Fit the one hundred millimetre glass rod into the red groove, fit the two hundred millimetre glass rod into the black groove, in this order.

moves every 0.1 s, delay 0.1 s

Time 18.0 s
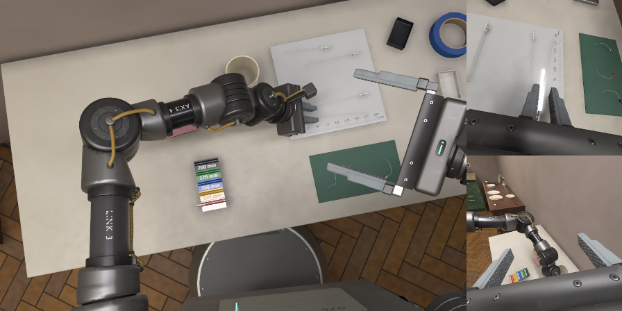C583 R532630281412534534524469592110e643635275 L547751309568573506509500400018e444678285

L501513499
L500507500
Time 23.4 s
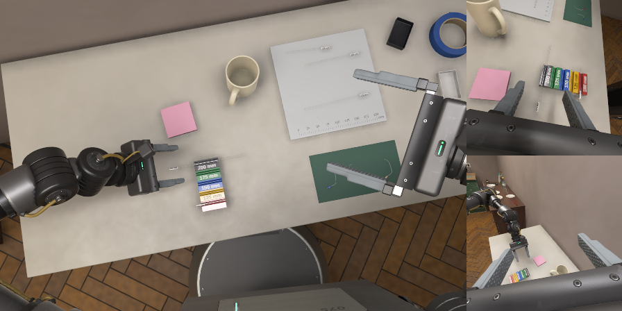C583 R532630280412534534523469592110e643635275 L464736277566573514520501402066e370665235

L488480498
L494489498
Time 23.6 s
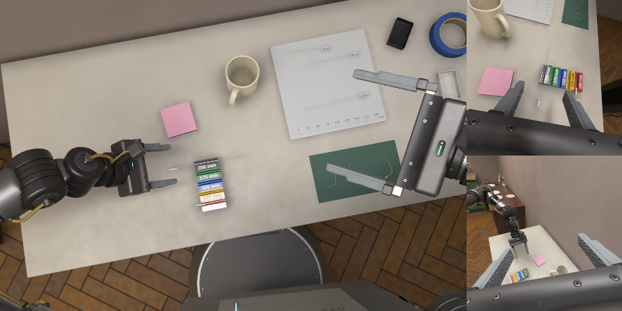C583 R532630280412534534523469592110e643635275 L461731276566573514520501402066e368661231

hold
hold
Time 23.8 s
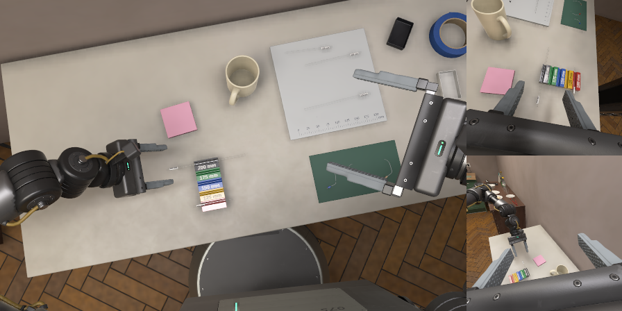C583 R532629280412534534523469592110e643635275 L460729276566573514520501402066e367660229

L500500501
hold
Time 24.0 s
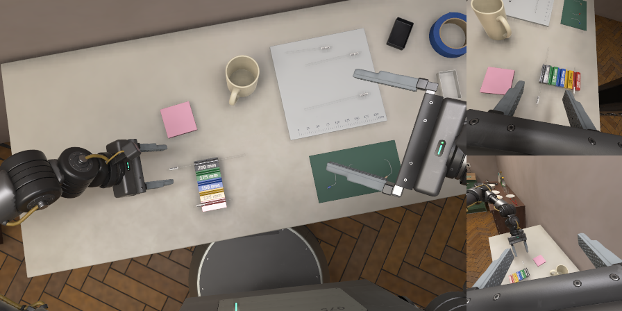C583 R532630280412534534523469592110e643635275 L460729276566573514520501402066e367660229

hold
hold
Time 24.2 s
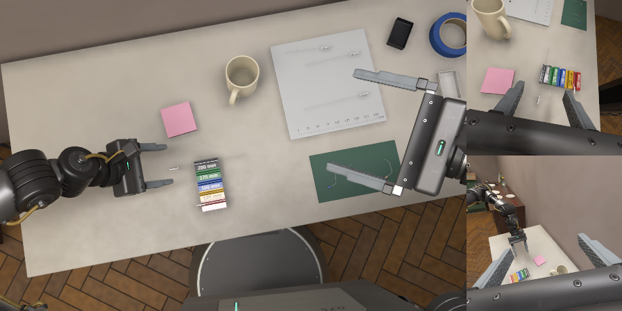C583 R532630280412534534523469592110e643635275 L460729276566573514520501402066e367660229

hold
hold
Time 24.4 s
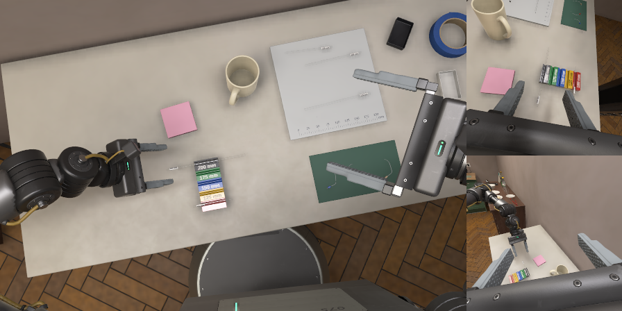C583 R532630280412534534523469592110e643635275 L460729276566573514520501402066e367660229

hold
hold
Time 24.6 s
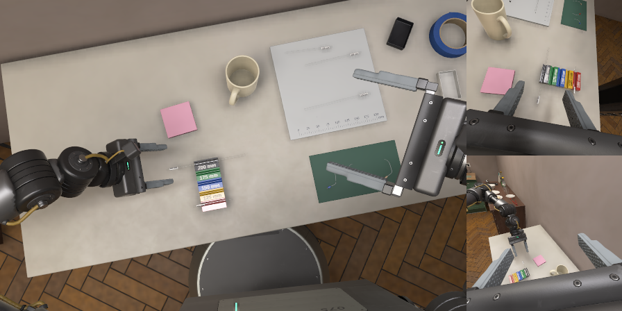C583 R532630280412534534523469592110e643635275 L460729276566573514520501402066e367660229

hold
hold
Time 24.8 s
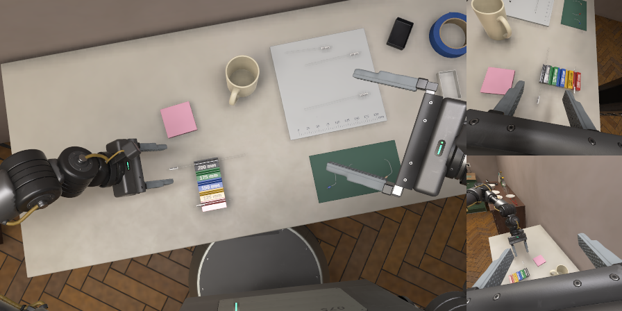C583 R532630280412534534523469592110e643635275 L460729276566573514520501402066e367660229

done
